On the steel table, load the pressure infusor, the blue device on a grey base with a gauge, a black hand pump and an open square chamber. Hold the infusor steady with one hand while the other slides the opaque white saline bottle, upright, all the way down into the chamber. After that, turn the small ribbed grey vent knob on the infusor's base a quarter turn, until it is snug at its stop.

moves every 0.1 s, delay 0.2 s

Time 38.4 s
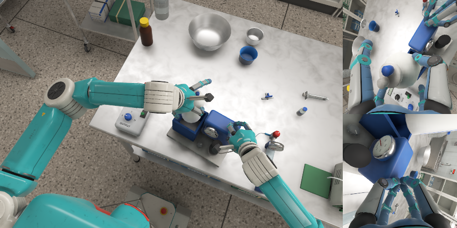C568 R553688315490564576564446554003t500492623i508500624m500509624r492500623e598676218 L518663331544582537565500424062t500541623i576500622m500465623r424500622e428648323

L499500499
L499503498
Rr498500502 L499507498
L499509497
L499510498
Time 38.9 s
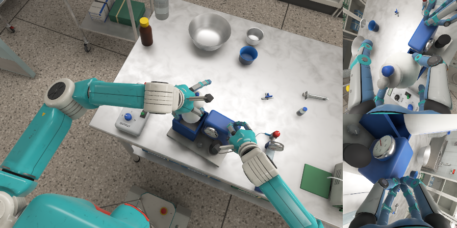C568 R553688315490564576564446554003t500492623i508500624m500509624r492500623e598676218 L518665331544582537565500424062t500541623i576500622m500465623r424500622e428649323

Rr498500501 L499511498
L499515499
L500519499
R499501500 L500523499
L500525498e499520498
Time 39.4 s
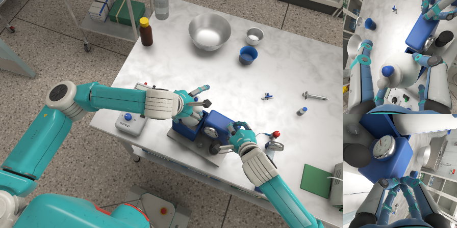C568 R553688315490564576564446554004t500492623i508500624m500509624r492500624e598676218 L518673331544582538565500424062t500541623i576500622m500465623r424500622e427654323

L500525498e498520498
Rt500498500r497500500 L500523498
L499519499
L499515499
R499500499 L499509499
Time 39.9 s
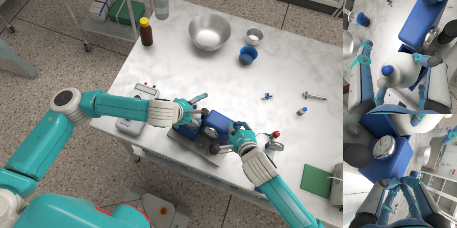C568 R553688315490564576564446554004t500492623i508500624m500509624r492500623e598676218 L518688331544582538565500424062t500541623i576500622m500465623r424500622e425663322

L500505498
L499501498
R500501499 L499498499
Rt500499501r498500502
hold
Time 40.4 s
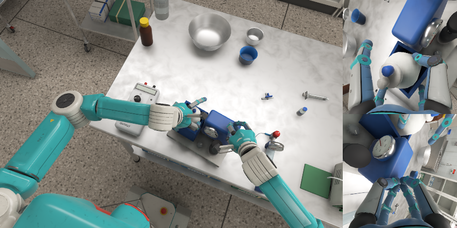C568 R553688315490564576564446554004t500492623i508500624m500509624r492500623e598676218 L518693330544582538565500424062t500541623i576500622m500465623r424500622e425665322

L500497499
Rt500499501 L500498499
L500500499
L499501498
L499502498
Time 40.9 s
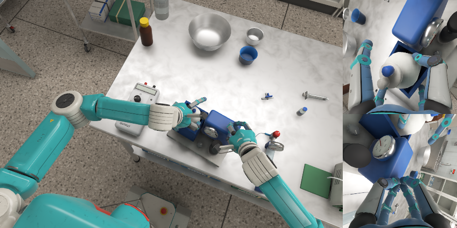C568 R553688315490564576564446554004t500492623i508500624m500509624r492500623e598676218 L518693331544582538565500424062t500541623i576500622m500465623r424500622e425665322

L499503499
L499497500
hold
hold
hold
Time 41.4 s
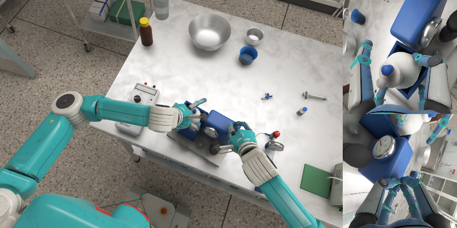C568 R553688315490564576564446554004t500492623i508500624m500509624r492500623e598676218 L518693330544582538565500424062t500541623i576500622m500465623r424500622e425666322

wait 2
Rt500493501i505500500m500504500r492500501 L500499499t500484497m500522493
Rt500492501r491500501 Lt500497500m500504500
Rt500491501r490500501 Lt500501500m500499500
R499501499t500491501i502500500r490500502 Lt500502500m500498500
R499501499r490500502 Lt500502500m500497500
Rt500493502 Lt500505500i504500498m500492500r496500498
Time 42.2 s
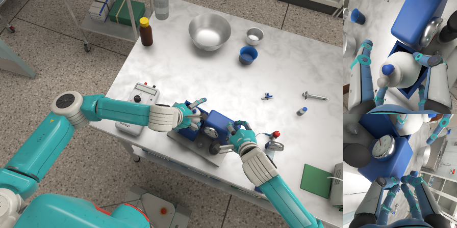C568 R553688315490564576564446554010t500489622i513500624m500512623r489500622e598676218 L518693330544581538565500424067t500544623i576500622m500464623r424500622e425666322

Lt500508500i512500493m500488500r488500493
Rt500497501i497500498m500497498r497500501 Li514500491r486500491
Rt500502499i492500495m500492495r505500498 Lt500502500i513500491r487500491
Rt500506497i487500492m500487492r511500495 Lt500497500i510500493r490500493
Rt500509496i485500491m500485491r515500493 Lm500499500
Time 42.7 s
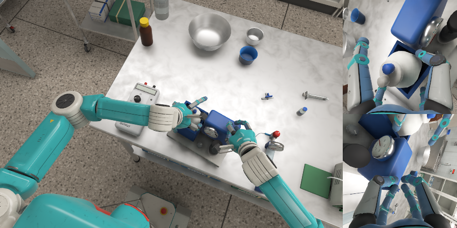C568 R553688316490564576564446554012t500487621i512500623m500512623r487500621e598676218 L518693330544581538565500424086t500552623i586500616m500453623r414500616e425666322

Rt500508496i487500492m500487492r513500493 Li504500497r496500497
R499498500i489500494m500489494r509500495 Li503500498r497500498
Rt500503498i491500495m500491495r507500496
Rt500502499i493500496m500492496r506500497 L500497500
Rt500495504i508500503m500507503r493500504 L500492500
